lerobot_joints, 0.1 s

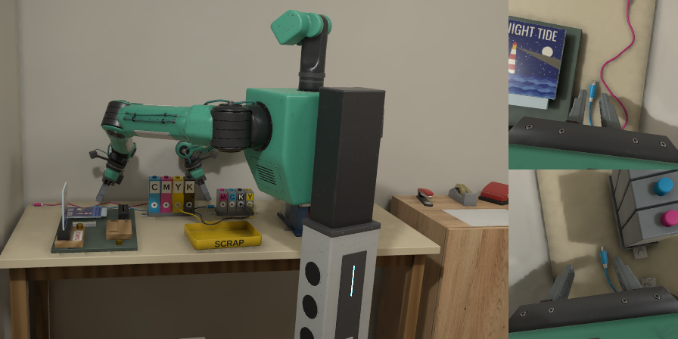R joints 87 -6 -119 50 -80 90 -15, 657 -11 46, -16 -39 -91, -93 36 1, 65. L joints 88 27 -118 56 79 -69 105, 781 373 45, 14 39 -91, 94 -35 0, 22. Torso joints 655. Base. Camera -1183 1019 637, 81 -55 -22, -55 -83 6
{"right_j1.pos": 86.6, "right_j2.pos": -5.7, "right_j3.pos": -118.6, "right_j4.pos": 50.1, "right_j5.pos": -80.0, "right_j6.pos": 90.4, "right_j7.pos": -14.5, "right_grip.pos": 59, "left_j1.pos": 87.7, "left_j2.pos": 27.2, "left_j3.pos": -118.3, "left_j4.pos": 55.5, "left_j5.pos": 79.4, "left_j6.pos": -69.2, "left_j7.pos": 105.0, "left_grip.pos": 20, "t1.pos": 654.6, "forward.pos": 0.0, "left.pos": 0.0, "turn_left.pos": 0.0}

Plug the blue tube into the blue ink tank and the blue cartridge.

{"right_j1.pos": 84.9, "right_j2.pos": -5.3, "right_j3.pos": -119.3, "right_j4.pos": 49.9, "right_j5.pos": -80.9, "right_j6.pos": 88.8, "right_j7.pos": -14.5, "right_grip.pos": 59, "left_j1.pos": 85.7, "left_j2.pos": 26.7, "left_j3.pos": -118.4, "left_j4.pos": 52.9, "left_j5.pos": 79.8, "left_j6.pos": -66.9, "left_j7.pos": 103.6, "left_grip.pos": 17, "t1.pos": 652.9, "forward.pos": 0.2, "left.pos": 0.0, "turn_left.pos": 0.0}
